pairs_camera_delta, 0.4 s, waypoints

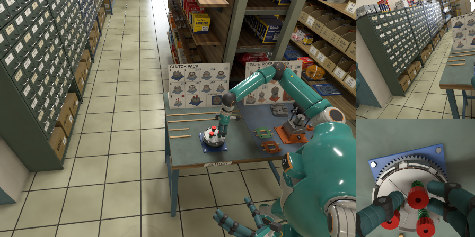R 240 74 1231, -4 72 70, -4 70 -72, 26, tips 0 -23 145, 12 21 147, -12 21 146. L 178 284 684, -56 -54 63, 78 -7 62, 126, tips 0 75 145, 12 -74 147, -12 -74 147. Base. Camera 1011, 4 -72 -70

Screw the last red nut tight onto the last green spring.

R: position x=-3 y=+1 z=+0 rotation rx=+2.6 ry=-36.0 rz=-35.8 grip=-1 thumb thumb_x=+0 thumb_y=+0 thumb_z=+0 index index_x=+0 index_y=+0 index_z=+0 middle middle_x=+0 middle_y=+0 middle_z=+0 | L: position x=+0 y=+0 z=+0 | base forward=+0 left=+0 turn_left=+0.0
